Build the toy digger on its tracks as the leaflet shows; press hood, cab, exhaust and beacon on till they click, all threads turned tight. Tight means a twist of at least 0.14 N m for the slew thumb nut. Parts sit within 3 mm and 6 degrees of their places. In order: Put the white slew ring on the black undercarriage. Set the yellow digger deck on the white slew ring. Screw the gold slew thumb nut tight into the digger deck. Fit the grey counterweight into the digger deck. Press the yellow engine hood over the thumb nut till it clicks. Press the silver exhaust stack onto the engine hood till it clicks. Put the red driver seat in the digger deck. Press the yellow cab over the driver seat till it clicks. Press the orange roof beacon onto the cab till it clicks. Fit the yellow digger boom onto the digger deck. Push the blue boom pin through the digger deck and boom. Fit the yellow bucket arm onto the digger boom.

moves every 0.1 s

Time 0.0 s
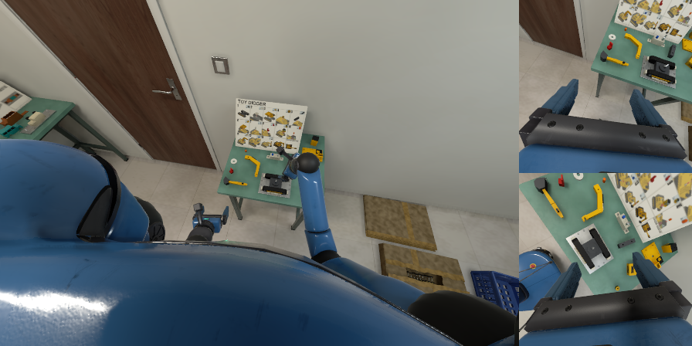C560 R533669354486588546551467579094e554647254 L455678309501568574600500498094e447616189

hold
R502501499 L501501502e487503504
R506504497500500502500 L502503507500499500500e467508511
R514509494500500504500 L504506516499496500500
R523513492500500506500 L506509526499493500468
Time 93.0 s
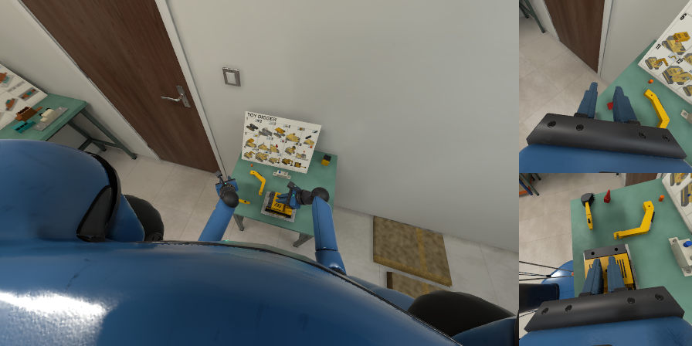C560 R526708331433571522530499595014e558650240 L458699355475564573595500532030e446647238

hold
hold
hold
R503494500
R506488499
R510482501500503500500
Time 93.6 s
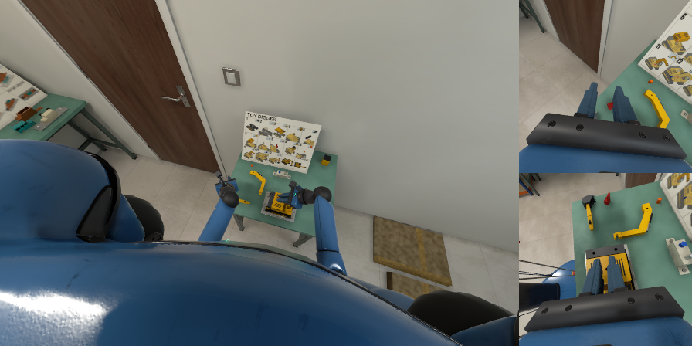C560 R528704330433571522531499595014e558650239 L458699355475564573595500532030e446647238

R514478507500507501521
R519484524500515502500
R522493541501524503500
R523499551502529503500
R522503553502531503500
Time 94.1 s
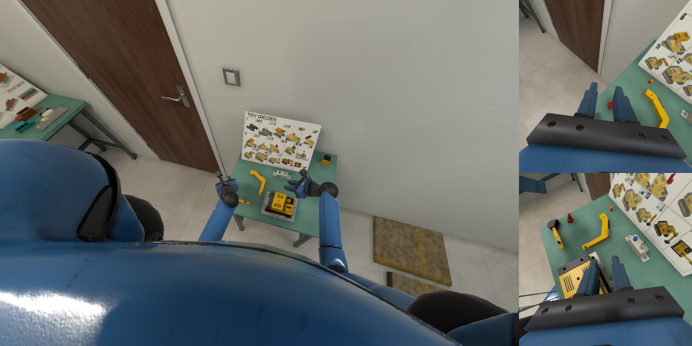C560 R539699349444568548565500576032e559650242 L458699355475564573595500532030e446647238

R520505550503530503500
R517508544503526502500
R511512534502518501500
R504516525501510500500
R500517515
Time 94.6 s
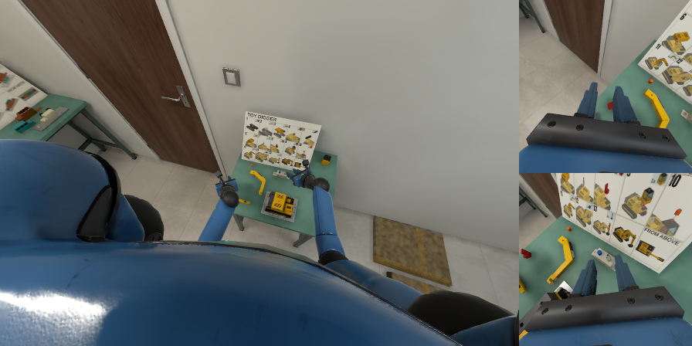C560 R545705369462565566587501549035e560648252 L458699355475564573595500532030e446647238

R498513508501502500500
R498507503
R499503501
hold
hold
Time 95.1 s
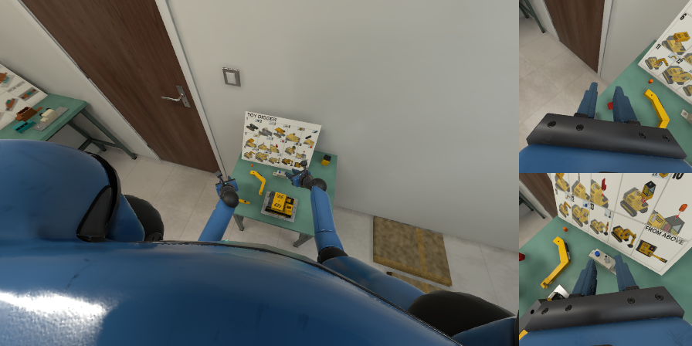C560 R545708370463564567588500548035e560647255 L458699355475564573595500532030e446647238

hold
hold
hold
R498505503
R496510507
R493516513
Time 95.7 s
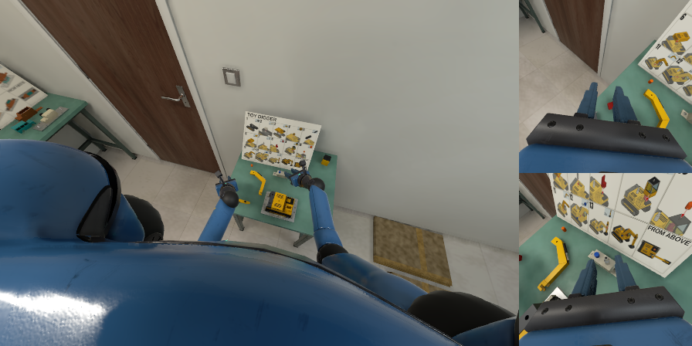C560 R543711373463564567588500548035e559646257 L458699355475564573595500532030e446647238

R492522516
R493520515
R494515511
R496511507
R498507503
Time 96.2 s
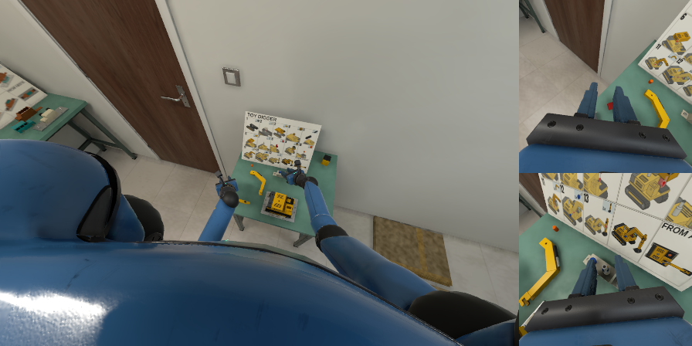C560 R540720379463564567588500548035e559641271 L458699355475564573595500532030e446647238

R499503501
hold
hold
R500500500499500500466
hold
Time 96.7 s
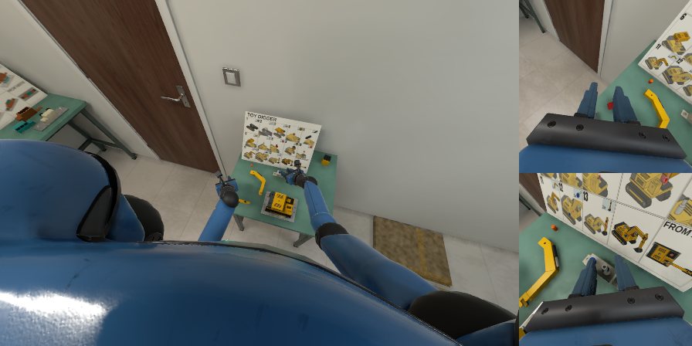C560 R540721379463565567588501548035e559640272 L458699355475564573595500532030e446647238

hold
hold
hold
hold
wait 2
R500494500
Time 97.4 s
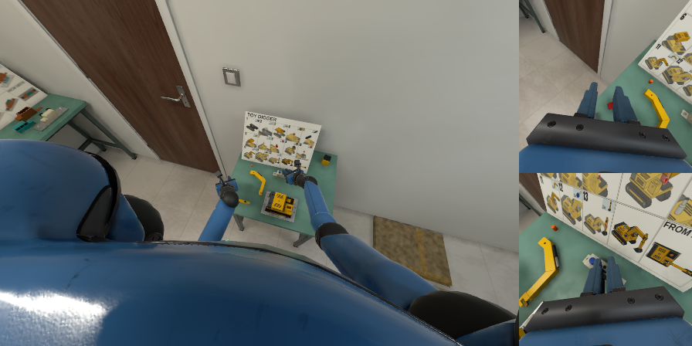C560 R540721379463565567588501548011e559640272 L458699355475564573595500532030e446647238

R499487499501499500500
R498480495501497500500
R496476487500495500500
R492476472500491500500
R487479457500487500500
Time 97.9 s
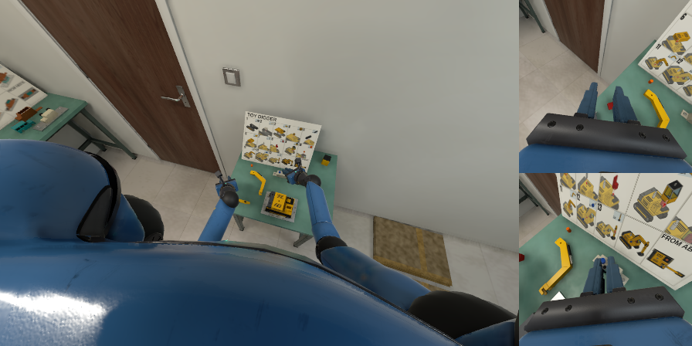C560 R538710373458565564583500555011e559645260 L458699355475564573595500532030e446647238

R484482448500484500500
R483483444500482501500
R484484445500482501500
R484486449500483501500
R486490455499486500500
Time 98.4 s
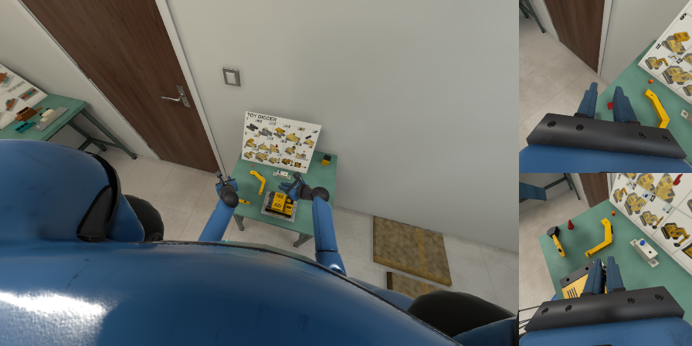C560 R529701344441565548563500578011e558650237 L458699355475564573595500532030e446647238

R489494463499490500500
R493503475500494501500
R496512487
R498514495500499500500
R499511499
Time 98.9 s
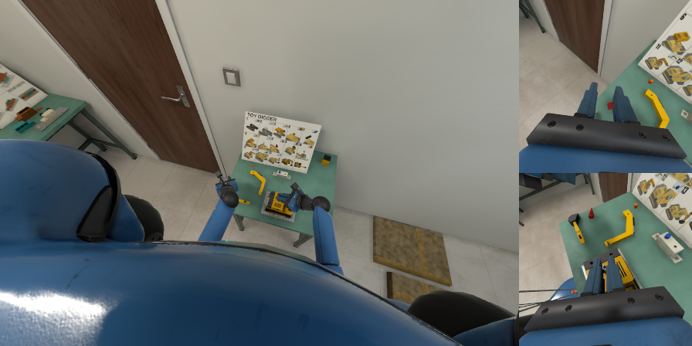C560 R526703332436565541555501584011e557650229 L458699355475564573595500532030e446647238

R500507500
R500503500
R500501500
hold
hold
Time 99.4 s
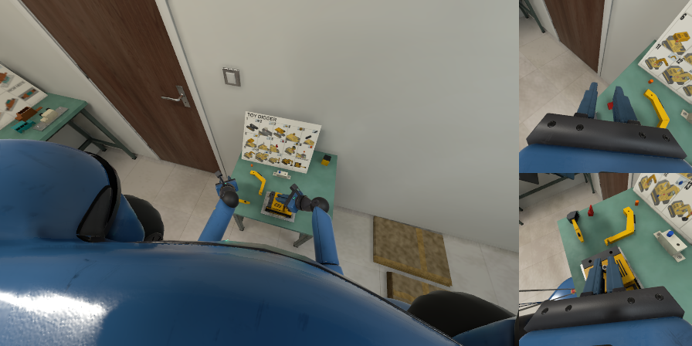C560 R526705332436565541554501584011e557650230 L458699355475564573595500532030e446647238

L500500500
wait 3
R500500499
R500502499
R500504500
R500505500
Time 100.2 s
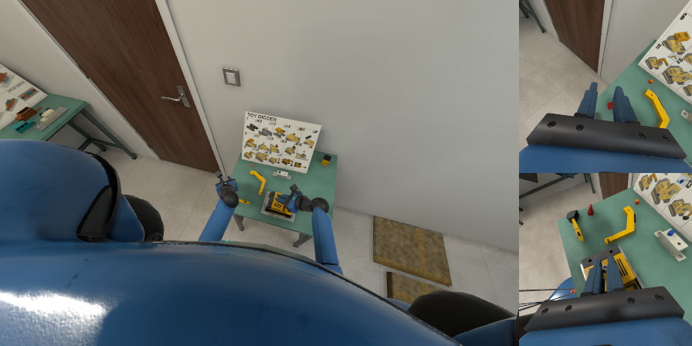C560 R526706332436565541554501584011e557650230 L458699355475564573595500532030e446647238

R500505500
R500506500
R500505500
hold
R500500500
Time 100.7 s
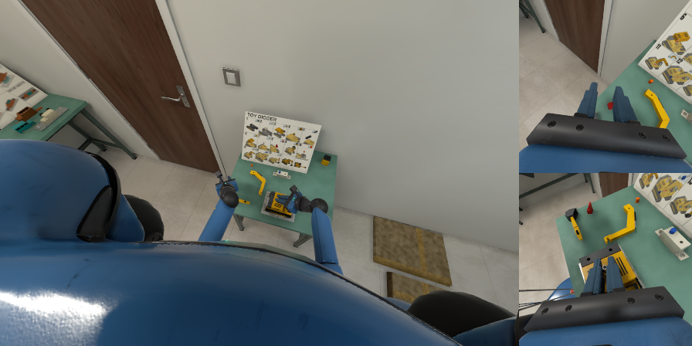C560 R526709332436565541554500584011e557650231 L458699355475564573595500532030e446647238

hold
hold
hold
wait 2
R501501500
R500503500
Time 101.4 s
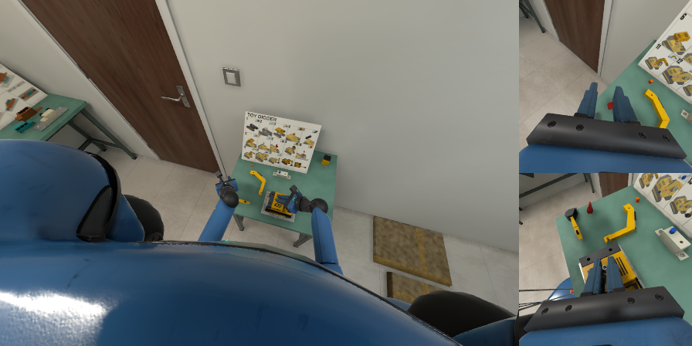C560 R526709332436565541554501584011e557650230 L458699355475564573595500532030e446647238

R500505500
R500507500500500500500
R500509500
R500512500
R499514500
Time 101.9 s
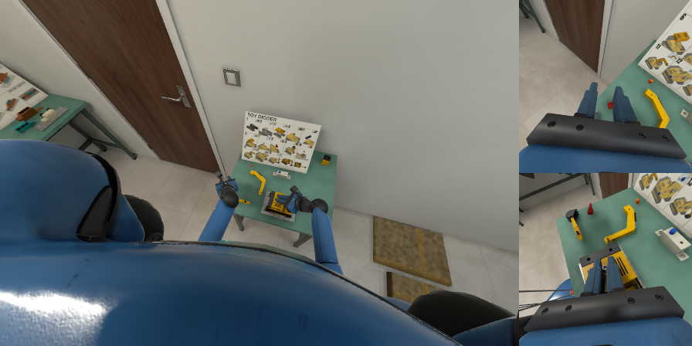C560 R526709333435563542554500584011e558650232 L458699356475564573595500532030e446647239

R500500501499500499500
hold
hold
hold
hold
